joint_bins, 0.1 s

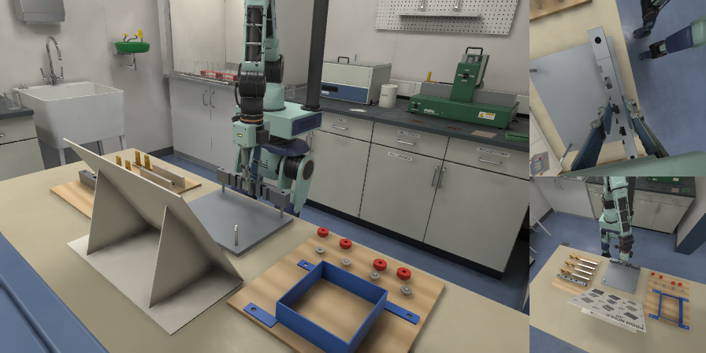R joints -29 31 5 119 -5 31 128, 380 232 89, -1 0 -100, -100 0 1, 24. Torso joints 439. Base. Camera 1093 862 521, -71 -58 -40, -64 77 3

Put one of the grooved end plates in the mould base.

128 128 128 128 128 128 128 0 128 128 128 128
